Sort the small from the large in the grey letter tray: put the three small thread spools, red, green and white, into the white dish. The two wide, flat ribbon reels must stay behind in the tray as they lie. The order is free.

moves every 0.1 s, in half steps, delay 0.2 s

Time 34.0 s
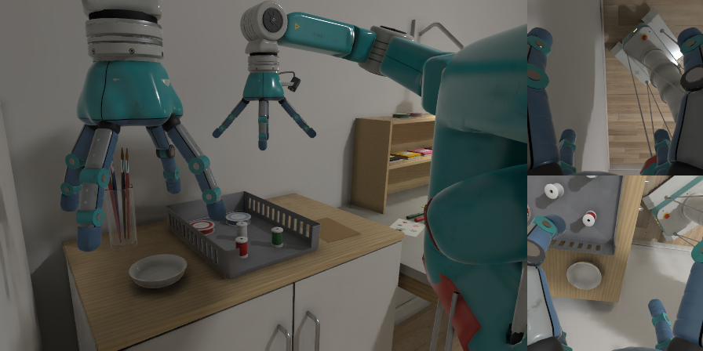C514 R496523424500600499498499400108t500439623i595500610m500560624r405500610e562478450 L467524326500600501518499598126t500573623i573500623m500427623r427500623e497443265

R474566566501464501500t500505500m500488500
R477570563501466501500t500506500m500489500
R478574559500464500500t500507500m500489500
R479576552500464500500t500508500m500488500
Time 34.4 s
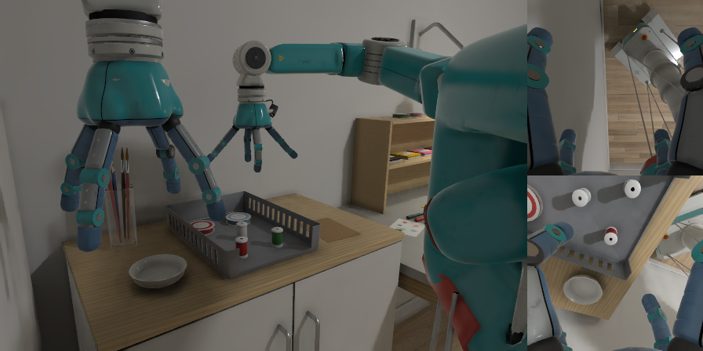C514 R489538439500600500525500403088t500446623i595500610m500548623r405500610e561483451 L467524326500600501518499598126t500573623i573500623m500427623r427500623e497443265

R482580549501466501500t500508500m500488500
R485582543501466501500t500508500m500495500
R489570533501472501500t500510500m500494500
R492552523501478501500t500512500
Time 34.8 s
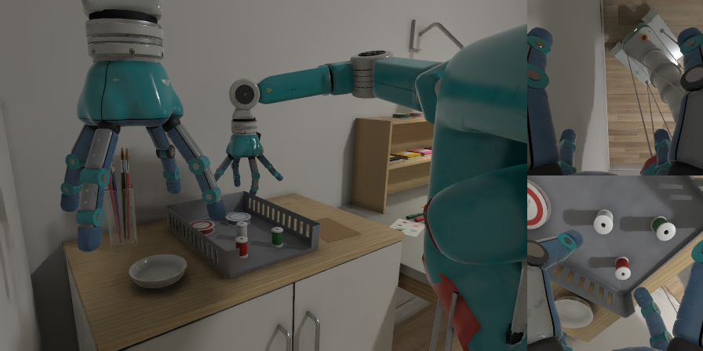C514 R485556451500600500549500413066t500456623i595500610m500535624r405500610e557490452 L467524326500600501518499598126t500573623i573500623m500427623r427500623e497443265

R496526510500488500500t500502500m500495499e489506498
R499506501t500505498i500500499m500490497r500500499
Rt500501500i502500498m500498500r498500498
Rt500506499i501500499m500495499r499500499
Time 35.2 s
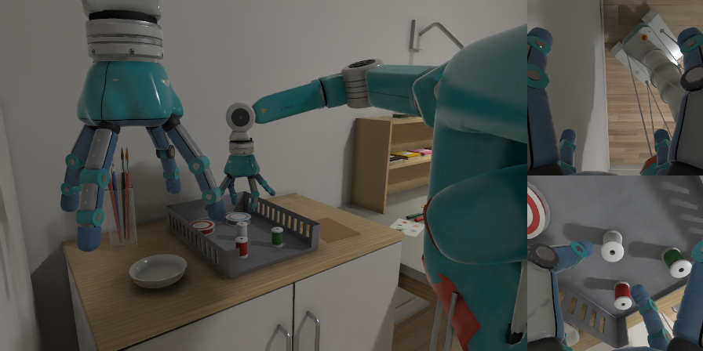C514 R483565455500600500561499421052t500465623i595500610m500531623r405500610e553495452 L467524326500600501518499598126t500573623i573500623m500427623r427500623e497443265

Rt500501501i503500497m500504501r497500497
Rt500502501
R503496500
R503494500t500501500i502500498r498500498
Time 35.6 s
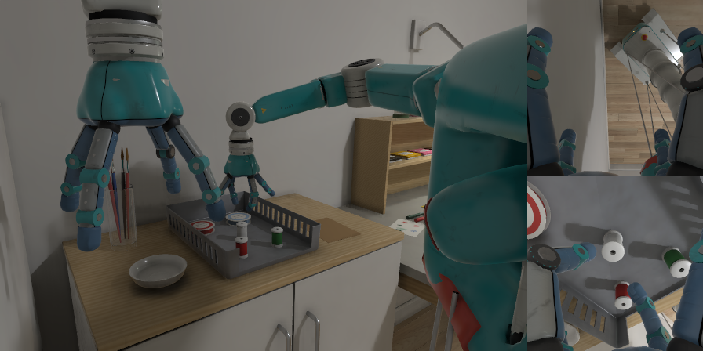C514 R483565455500600500561500420046t500468623i593500611m500527622r407500611e553495452 L467524326500600501518499598126t500573623i573500623m500427623r427500623e497443265

hold
R501496499i502500498r498500498
Ri502500498r498500498
Ri502500498r498500498
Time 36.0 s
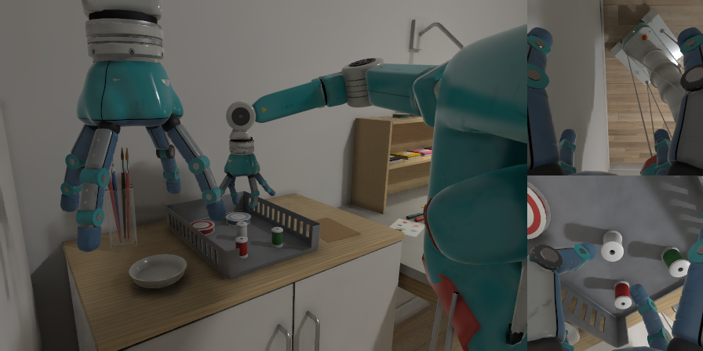C514 R483565455500600500560500420048t500469623i593500612m500530623r407500612e553494452 L467524326500600501518499598126t500573623i573500623m500427623r427500623e497443265

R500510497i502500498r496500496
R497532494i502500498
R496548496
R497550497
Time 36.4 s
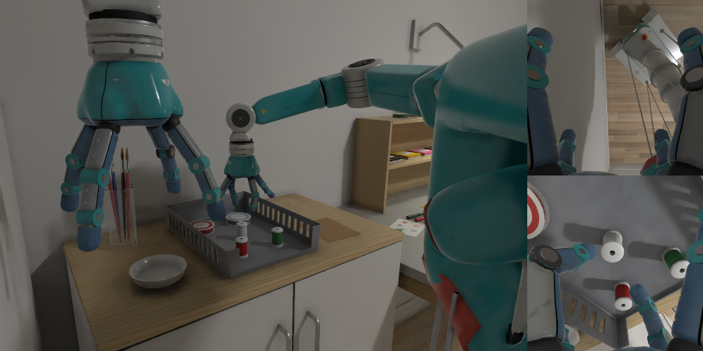C514 R483567455500600500560500420048t500469623i591500613m500530623r408500613e553495452 L467524326500600501518499598126t500573623i573500623m500427623r427500623e497443265

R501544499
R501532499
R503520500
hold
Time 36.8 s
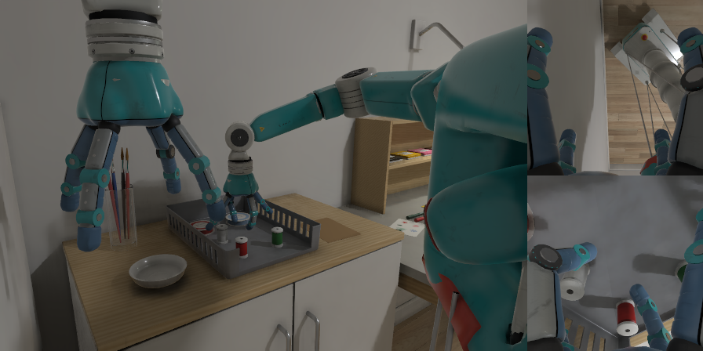C514 R482578455500600500560499420048t500469623i590500614m500530623r408500612e550500451 L467524326500600501518499598126t500573623i573500623m500427623r427500623e497443265

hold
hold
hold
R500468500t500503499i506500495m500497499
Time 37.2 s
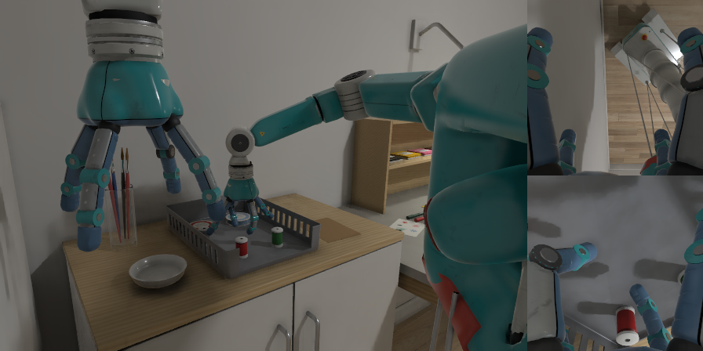C514 R482580455500600500560500420048t500469623i590500614m500530623r408500612e550501451 L467524326500600501518499598126t500573623i573500623m500427623r427500623e497443265

R494440497t500506498i504500496m500492498r498500498
R471432487501500501500t500502500i506500495m500498500r496500496 L503496500
R444442478t500504499i502500498m500494499r497500498
R425466472t500498501i503500497m500504501 L500498500
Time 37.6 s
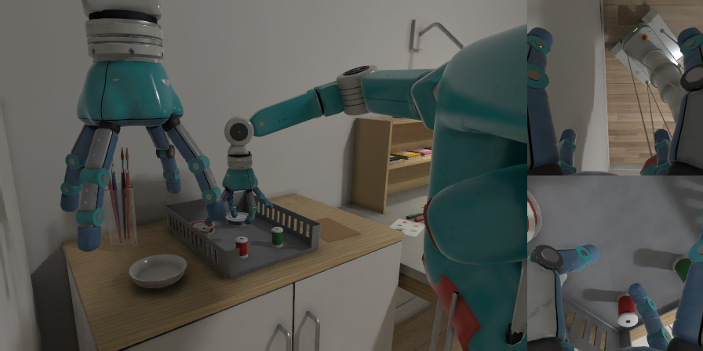C514 R481572454500600500560500420040t500473622i593500612m500526622r408500612e551499451 L467524326500600501518499598126t500573623i573500623m500427623r427500623e497443265

R418490468t500498501i502500498m500503501r497500497
R430508473r497500497
R450514481
R477510490i501500499
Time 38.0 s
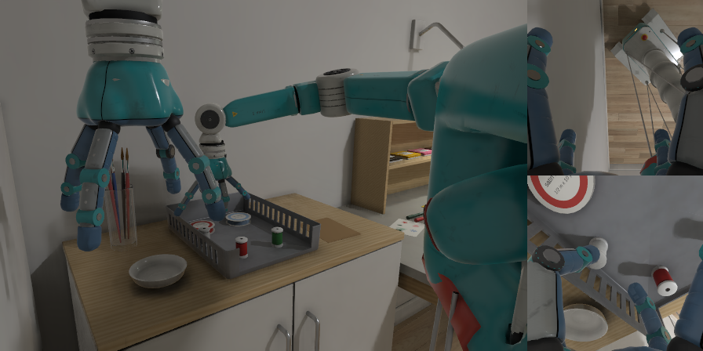C514 R464566448500600500561500420042t500472623i595500609m500528623r406500610e538500446 L467524326500600501518499598126t500573623i573500623m500427623r427500623e497444265

hold
hold
hold
R503524500
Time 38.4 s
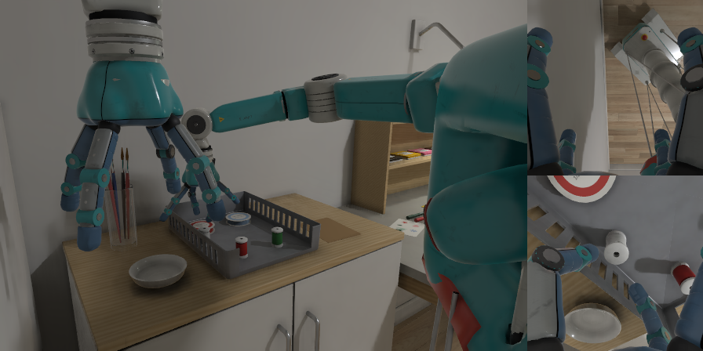C514 R459568446500600500561500420044t500471623i596500609m500529623r404500608e531503442 L467524326500600501518499598126t500573623i573500623m500427623r427500623e497444265

R504550501
R504552501
R503538500
R501518499
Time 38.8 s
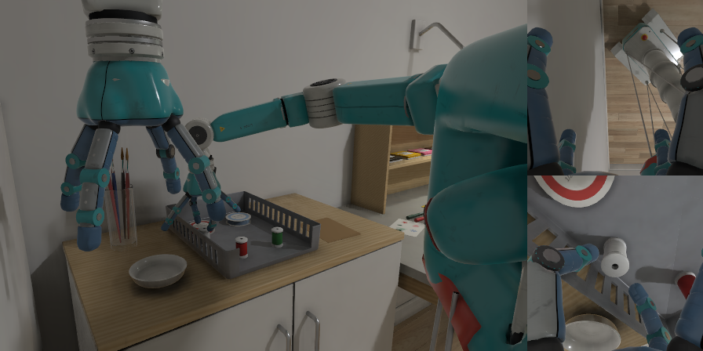C514 R460576446500600500561500420044t500471623i596500608m500529623r404500608e531505442 L467524326500600501518499598126t500573623i573500623m500427623r427500623e497444265

hold
hold
hold
Rt500509500m500492500
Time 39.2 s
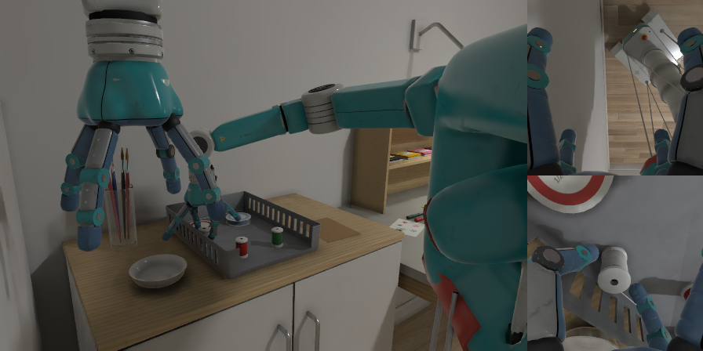C514 R460580446500600500560500420044t500471623i596500608m500529623r404500608e530508442 L467524326500600501518499598126t500573623i573500623m500427623r427500623e497444265

Rt500512500m500488500
Rt500513500m500488500
Rt500513500m500488500
Rt500502499m500497499
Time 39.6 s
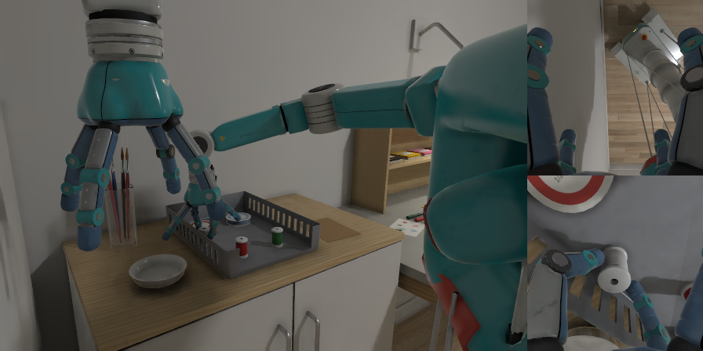C514 R460580446500600500560500420029t500480623i596500608m500522623r404500608e530508442 L467524326500600501518499598126t500573623i573500623m500427623r427500623e497444265

Rt500506497i498500502m500492496r502500502
Rt500503499i500500501m500497499r500500501
Rt500507498i498500502m500492497r502500502
Rt500509497i495500504m500488495r505500504
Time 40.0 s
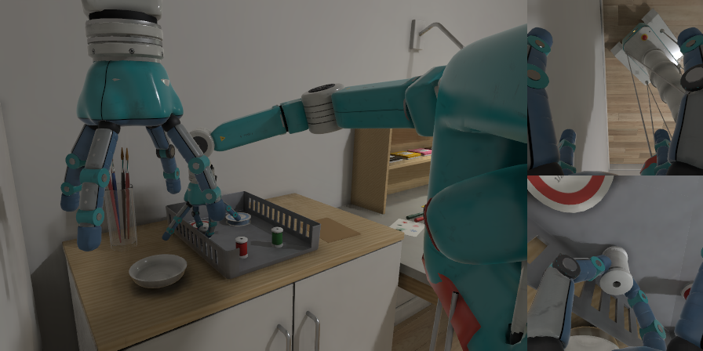C514 R460580446500600500561500420014t500487622i596500609m500514622r404500609e530508442 L467524326500600501518499598126t500573623i573500623m500427623r427500623e497444265

Rt500509496i493500506m500485493r507500506
R500482500i494500505m500486493r506500505
R500454500i496500503r504500503
R498430493500494500500i497500502r503500502
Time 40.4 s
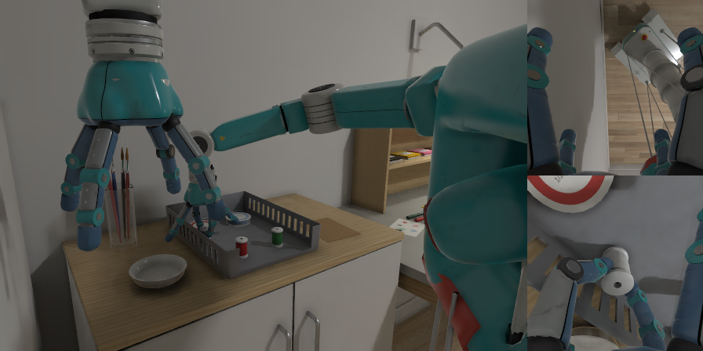C514 R460579446500600500561500420012t500489623i589500614m500514623r411500614e530508442 L467524327500600501518499598126t500573623i573500623m500427623r427500623e497444265

R496418483499484499500i497500502r503500502
R488426459497474497500
R480450436497468497500i498500501r502500502
R473472418499466499500
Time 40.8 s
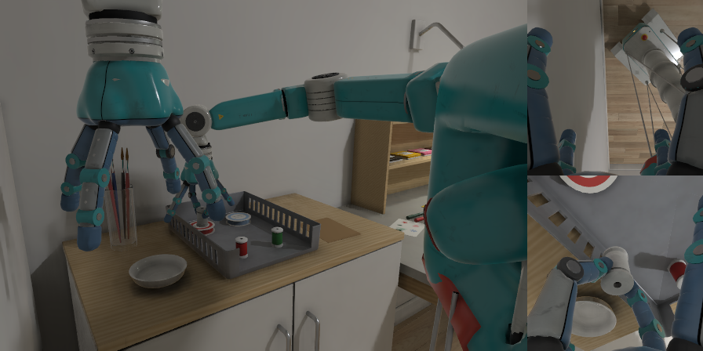C514 R459565444500600500567500426012t500489623i586500617m500514623r414500617e531502442 L467524326500600501518499598126t500573623i573500623m500427623r427500623e497444265

R472488412500468497500i497500501
R472496412498468496500i497500502r501500500
R471498411497466497500i496500502r498500499
R472504412499466499500i495500502
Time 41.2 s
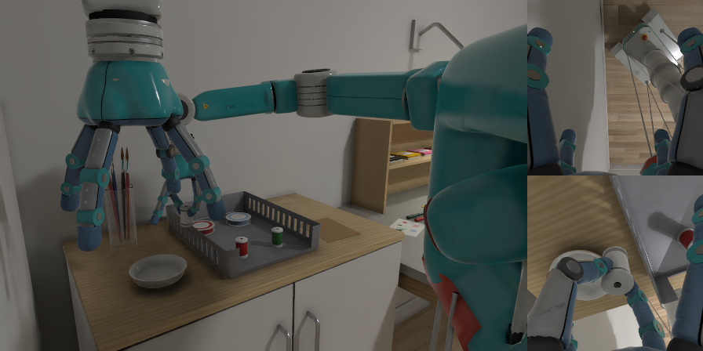C514 R453560425503600499584497445012t500489623i583500618m500514623r417500619e524500438 L467524326500600501518499598126t500573623i573500623m500427623r427500623e497444265

R474512413499466499500i497500501
R479524432499470499500i497500501
R487538455499476499500i497500501
R495534479499484499500
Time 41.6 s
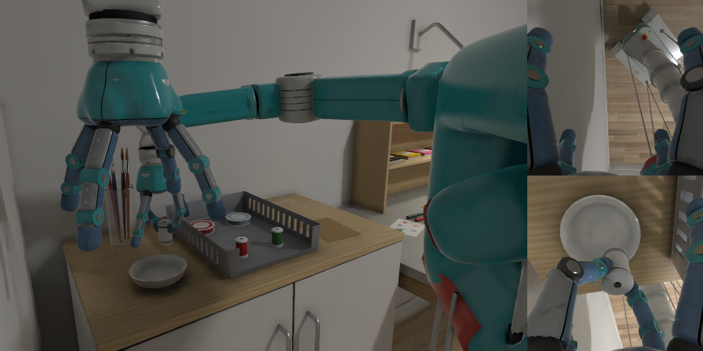C514 R447562407505600499595495468012t500489623i578500621m500514623r416500619e515502429 L467524326500600501518499598126t500573623i573500623m500427623r427500623e497444265

R501516493
hold
hold
hold
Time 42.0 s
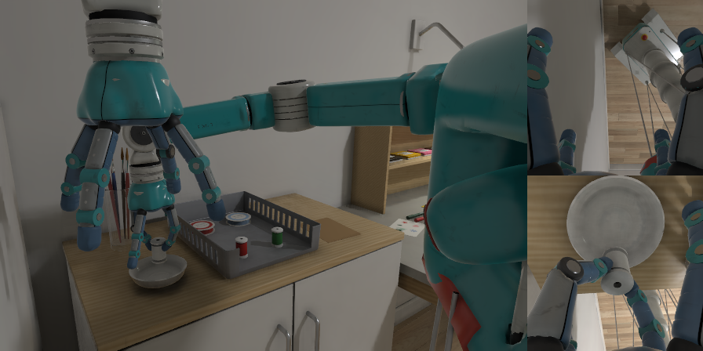C514 R445568403506600499597494478012t500489623i576500621m500514623r416500618e511506425 L467524326500600501518499598126t500573623i573500623m500427623r427500623e497444265

R499518499
R496538499
R499540499
R501534499
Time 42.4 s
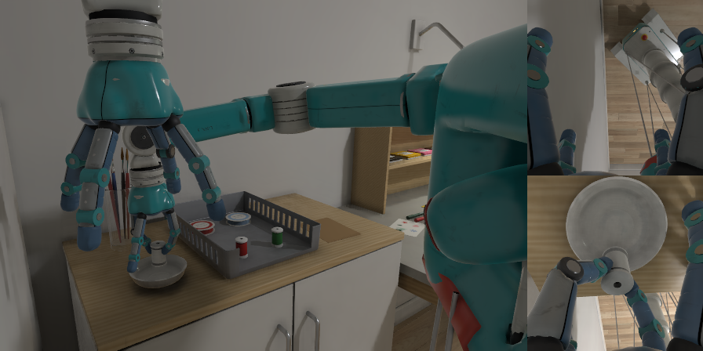C514 R445571402506600499597494478012t500489623i575500621m500514623r416500618e511507424 L467524326500600501518499598126t500573623i573500623m500427623r427500623e497444265

R501526499
R501516501
R501506501
R501500499
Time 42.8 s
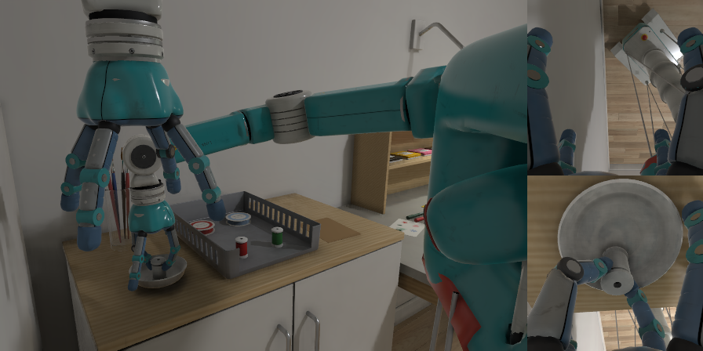C514 R445578403506600499597494478012t500489623i575500621m500514623r416500618e510511423 L467524326500600501518499598126t500573623i573500623m500427623r427500623e497444265

hold
hold
Rt500506496m500490495
Rt500502499m500496499
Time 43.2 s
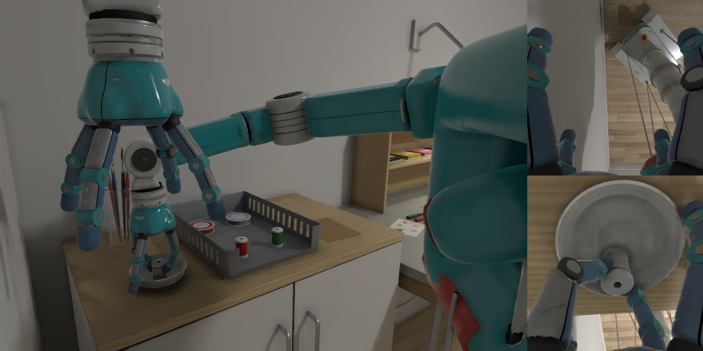C514 R445579403506600499597494477012t500489623i575500621m500514623r416500618e510512423 L467524326500600501518499598126t500573623i573500623m500427623r427500623e497444265

Rt500499500m500501500r499500500
Rt500498500m500502500
Rt500497500m500503500
Rt500496500m500504500
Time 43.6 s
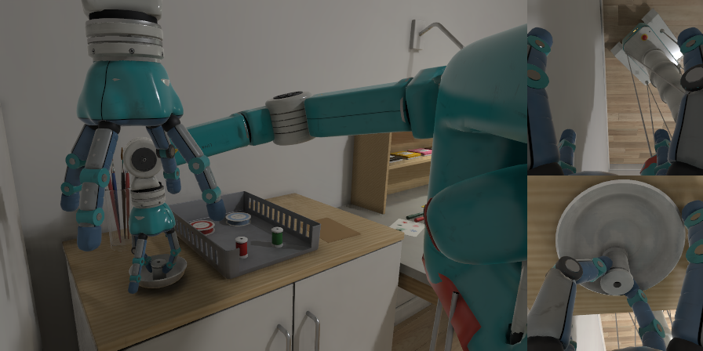C514 R445579402506600499597494478015t500487623i575500621m500515623r416500618e510512423 L467524326500600501518499598126t500573623i573500623m500427623r427500623e497444265

Rt500489500i509500495m500510500r494500496
Ri512500494m500508500r491500494
Ri515500491
Ri511500493r495500496
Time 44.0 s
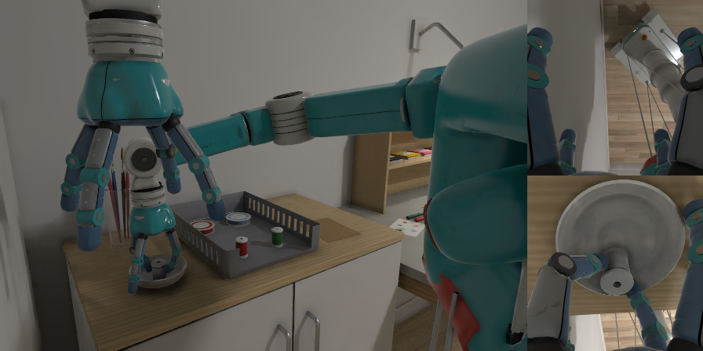C514 R445579402506600499597494478027t500480623i579500620m500521623r413500616e510512423 L467524326500600501518499598126t500573623i573500623m500427623r427500623e497444265

Ri509500494
Rr497500497
Ri505500496r497500497
Rr497500497
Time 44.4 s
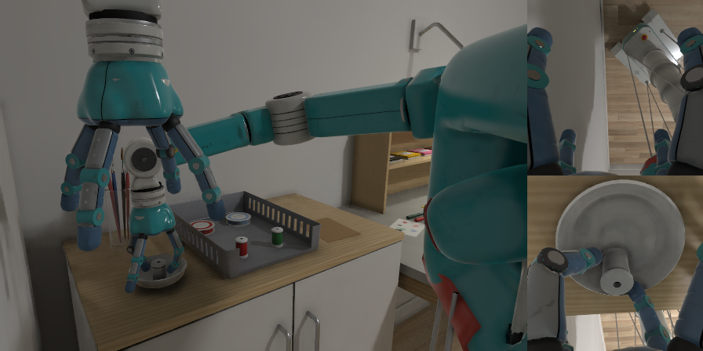C514 R445579403506600499597494478036t500475623i593500611m500525623r408500612e510512423 L467524326500600501518499598126t500573623i573500623m500427623r427500623e497444265

Rr494500495
R500492500t500496500m500504500
R501466501
R507438504499498501500t500496500r498500498e506460517
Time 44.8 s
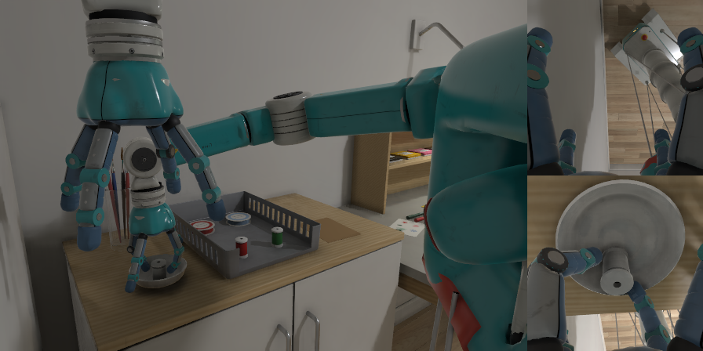C514 R445579403506600499597494478036t500475623i596500609m500525623r407500611e510512423 L467524326500600501518499598126t500573623i573500623m500427623r427500623e497444265

R529432521499494501500e530458541
R557444542497490503500e555464564
R574466555496490502500r499500499
R582484559496490502500r498500498
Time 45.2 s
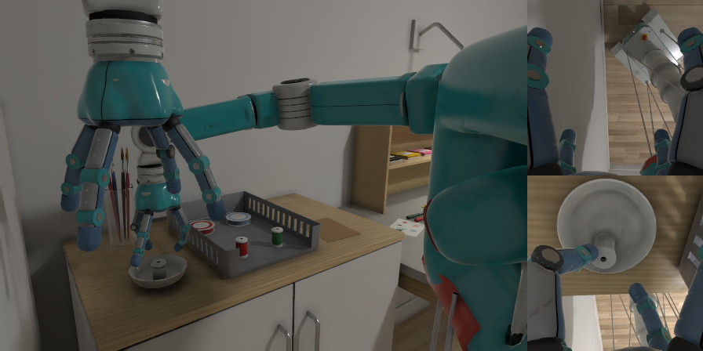C514 R449568406505600498598495481044t500471623i596500608m500529623r405500610e513505427 L467524326500600501518499598126t500573623i573500623m500427623r427500623e497444265

R586496563496490502500
R585496562497488503500
R585496562497488503500
R585496562496490502500
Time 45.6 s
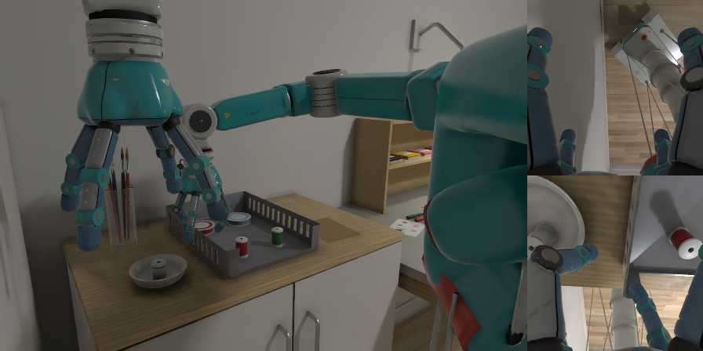C514 R467565419503600496599497489045t500471623i596500608m500529623r405500610e531500443 L467524326500600501518499598126t500573623i573500623m500427623r427500623e497444265

R585496562497490500500
R585498562497490500500
R583498563496490502500
R582500562497490503500
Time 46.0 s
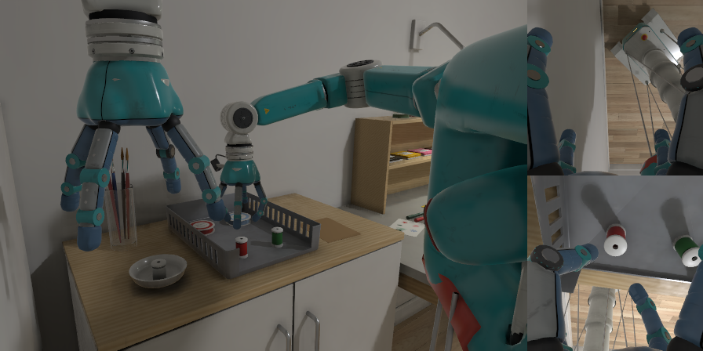C514 R486565433501600494600498497045t500471623i596500608m500529623r406500610e551495451 L467524326500600501518499598126t500573623i573500623m500427623r427500623e497444265

R567508548499490501500
R550516535497492500500
R525512520
R507502507500500500500
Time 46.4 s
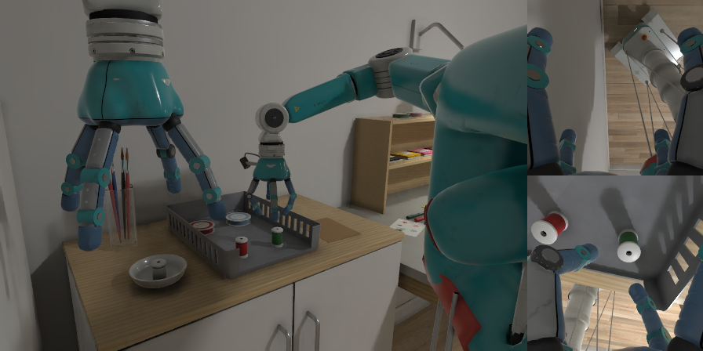C514 R502567444500600492600500505045t500471623i596500608m500529623r406500610e568489453 L467524326500600501518499598126t500573623i573500623m500427623r427500623e497444265

R501498499
R501498499
hold
hold
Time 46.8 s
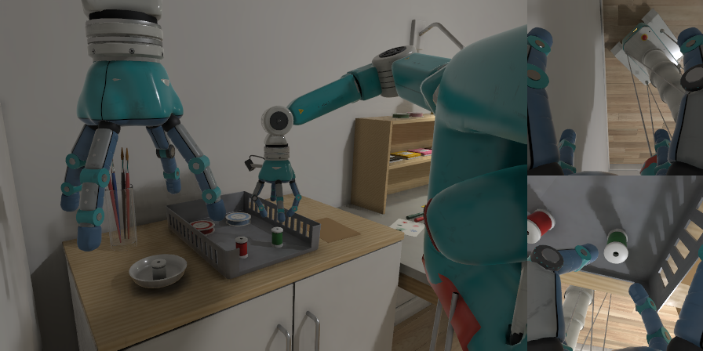C514 R503568446500600491600500505045t500471623i596500608m500529623r406500610e571488453 L467524326500600501518499598126t500573623i573500623m500427623r427500623e497444265

hold
R500500500
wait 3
R503516497
R503536497
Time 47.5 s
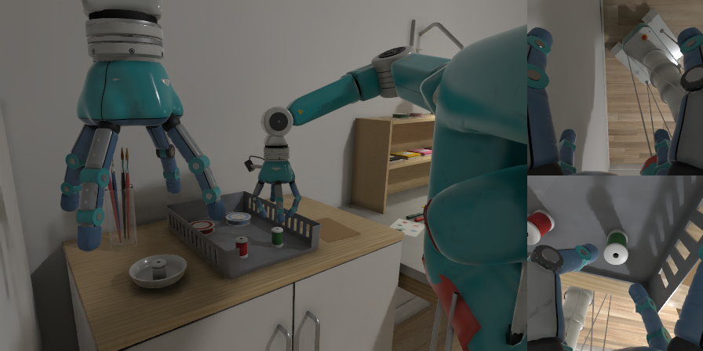C514 R503568446500600491600500505045t500471623i596500608m500529623r406500610e571489453 L467524326500600501518499598126t500573623i573500623m500427623r427500623e497444265

R503542497
R501538499
R501530496
R501520499
